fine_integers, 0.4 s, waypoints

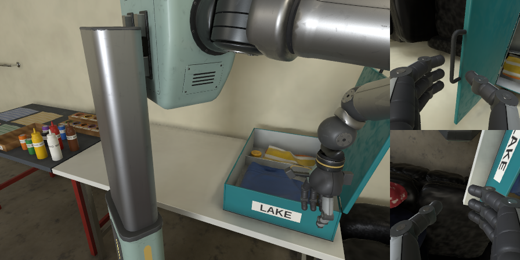R 286 -327 187, 0 -1 -100, 64 77 -1, 40, tips 0 -29 145, 23 28 147, 0 28 147, -23 28 146. L 669 -201 571, 33 -47 -82, -46 68 -57, 31, tips 0 25 145, 23 -24 147, 0 -24 147, -23 -24 147. Base. Camera -236 -579 648, 47 79 -41, 86 -51 -1
28607,-32688,18747,10612,29513,-123,3959,0,-2924,14511,2303,2819,14654,0,2804,14659,-2303,2800,14640,66870,-20124,57061,-8434,27056,-8478,3132,0,2511,14477,2303,-2402,14652,0,-2391,14696,-2303,-2412,14651,0,0,0

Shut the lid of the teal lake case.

28638,-32653,18728,10608,29510,-118,3953,0,-2869,14504,2303,2830,14648,0,2738,14653,-2303,2733,14634,69528,-23596,51596,-8429,27032,-8487,3123,0,2554,14487,2303,-2398,14707,0,-2380,14702,-2303,-2426,14704,6,1,3
